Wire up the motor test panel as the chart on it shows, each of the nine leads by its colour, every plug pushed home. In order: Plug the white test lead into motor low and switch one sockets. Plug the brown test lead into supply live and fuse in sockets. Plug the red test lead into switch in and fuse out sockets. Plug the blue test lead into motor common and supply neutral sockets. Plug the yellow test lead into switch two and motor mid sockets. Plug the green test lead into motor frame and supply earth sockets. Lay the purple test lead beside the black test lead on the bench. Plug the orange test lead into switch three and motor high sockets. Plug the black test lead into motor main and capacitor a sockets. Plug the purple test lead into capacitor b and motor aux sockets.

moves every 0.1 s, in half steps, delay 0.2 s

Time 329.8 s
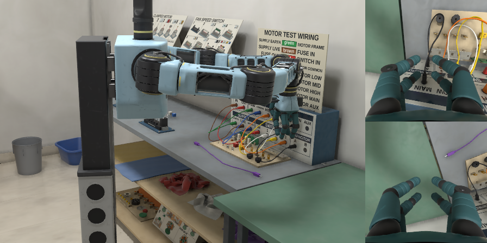C515 R584606602501600500492500600020t518482631i519518631m481518631r481482631e546551538 L597609665508599489442514581021t519518631i519482631m481482631r481518631e523558699

R414544384501598504500 L342498440503418514500e455512546
R413542383499598504500 L340502439504414516500e460510538
R414542384499598504500 L345516441505416513500e469512526
R415542384499598504500 L352534445505420513500
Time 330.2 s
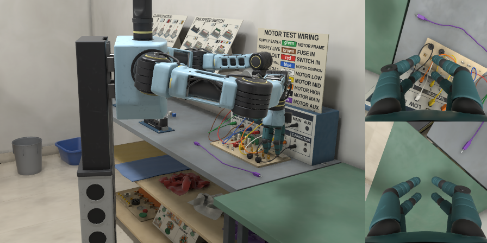C515 R571613584502600501546499589020t518482631i519518631m481518631r481482631e540554516 L574607656507600493415509551021t519518631i519482631m481482631r481518631e514560709

R416544386499596503500 L367562450504426511500
R418542391499594503500 L382582456503436509500
R430536406499580503500 L404584464503448508500
R443526425499564503500 L427570473502462506500
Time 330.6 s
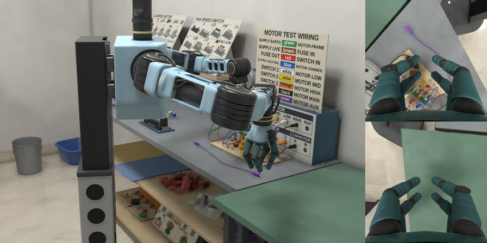C515 R557620565501600501586499551020t518482631i519518631m481518631r481482631e527556497 L551613647503600498400503509021t519518631i519482631m481482631r481518631e509563713

R464516453499540503500 L456544484501476504500
R481508477 L478522493
hold
hold
